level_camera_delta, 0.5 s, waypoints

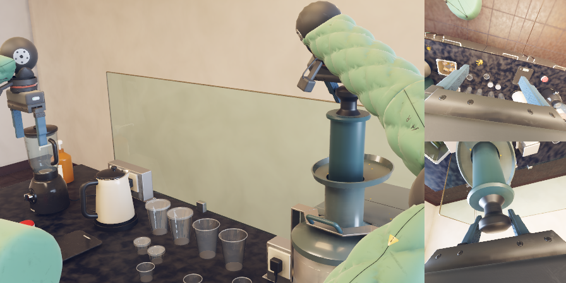R 290 226 1054, 44 77 46, -72 0 69, 55. L -479 338 1241, 0 100 0, -72 0 69, 110. Camera 894, -1 28 96, 100 4 0

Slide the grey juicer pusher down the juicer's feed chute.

R499604500499500500490 L499500500500500500500
